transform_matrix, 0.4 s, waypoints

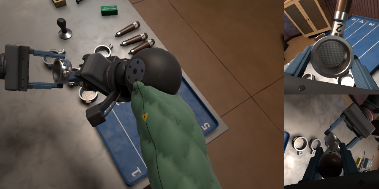R 747 106 301, -33 65 -68, -43 54 72, 29. L 732 212 223, 81 -50 -32, -58 -56 -59, 69. Camera 679 -119 708, 35 26 -90, 76 -65 11
right matrix: -0.841 -0.429 -0.330 0.747 -0.531 0.539 0.653 0.106 -0.102 0.725 -0.681 0.301; gripper: 0.029
left matrix: -0.115 -0.578 0.808 0.732 -0.661 -0.562 -0.497 0.212 0.741 -0.591 -0.317 0.223; gripper: 0.069

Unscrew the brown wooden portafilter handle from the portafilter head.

right matrix: -0.111 -0.984 -0.137 0.750 -0.812 0.011 0.583 0.105 -0.573 0.176 -0.801 0.300; gripper: 0.001
left matrix: -0.116 -0.580 0.806 0.731 -0.663 -0.560 -0.498 0.211 0.740 -0.592 -0.319 0.223; gripper: 0.060
